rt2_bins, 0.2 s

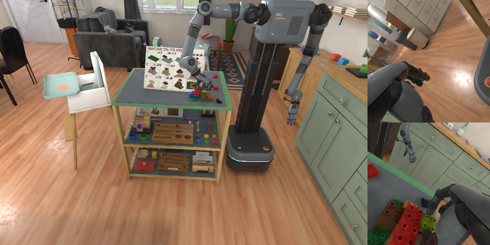R 294 -494 884, -5 2 -100, 16 99 1, 14, tips 18 25 108, 26 67 109, 6 44 66, -13 42 57. L 112 260 535, 20 14 -97, -85 52 -9, 96, tips 17 13 122, 29 -106 123, 6 -107 125, -18 -107 121. Base. Camera 1532 -633 1520, -81 1 -59, -1 100 2

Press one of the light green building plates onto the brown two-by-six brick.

0 126 128 122 128 128 128 255 128 128 128 128 128 128 128 128 128 128 128 128 128 128 128 128 128 128 0 128 128 128 128 128 128 128 128 128 128 128 128 128 128 128
